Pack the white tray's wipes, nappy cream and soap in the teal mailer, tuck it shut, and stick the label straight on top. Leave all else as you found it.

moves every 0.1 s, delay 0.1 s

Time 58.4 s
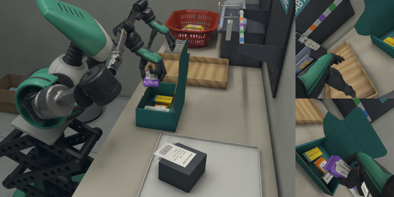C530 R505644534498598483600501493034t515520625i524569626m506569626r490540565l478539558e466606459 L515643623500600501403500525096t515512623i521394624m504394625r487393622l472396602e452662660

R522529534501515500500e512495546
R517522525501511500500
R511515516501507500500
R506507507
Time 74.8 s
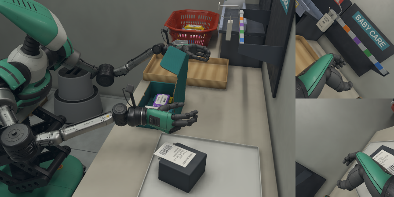C530 R532641476586500551551500414058t515510625i524583625m506583625r490540566l479539560e397657452 L561640588551501414414501449058t515490624i521417625m504417625r488416622l473414610e444685630

hold
L499499500
hold
R498499503500500499500 L496500500
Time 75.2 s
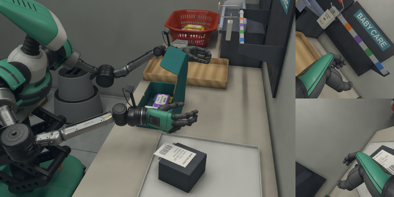C530 R532641476586500551551500414058t515510625i524583625m506583625r490540566l479539560e397657452 L561640587551500414414501449058t515490624i521417625m504417625r488416622l473414610e444685630

R495499510e499511502 L489499498500499500500
R491499514499500498500e498516503 L483499497499498499500
R487499513499502499500e496518503 L481499499499496499500
R484498510500506499500e494519503 L480499501500494499500
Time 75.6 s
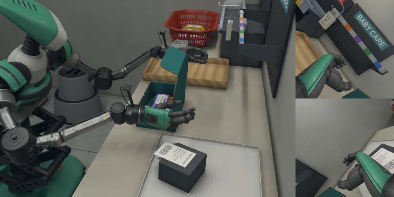C530 R528640480587499550550499413058t515510625i524583625m506583625r490540566l479539560e396662452 L555640587553499415415501447058t515490624i521417625m504417625r488416622l473414610e440690628

R481499508500509499500e495520504 L479499502500492499500
R479500510500512499500e497523508 L476500501500489500500e483519484
R475500515500515500500e501527514 L471500498500485500500e480519482
R473499521501517500500t500495500 L467499493500483500500t500505500e480517484
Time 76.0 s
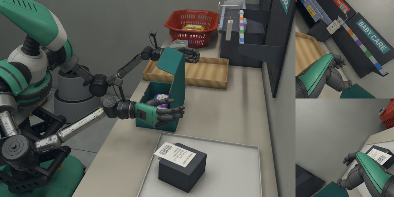C530 R521641482593499537537499407053t515515624i524583625m506583625r490540566l479539560e395669454 L547641589564499423423501436053t515485624i521417625m504417625r488416622l473414610e435696624

R476498527501516499500t500492500 L467498486500484500500t500508500e483514487
R482497531500513499500t500489500 L470497480499487500500t500511500e489508491
R489498533500509500500t500489500 L475497476499491500500t500510500e495503497
R496497531500503500500t500491500 L482497475500497499500t500508500e501500504
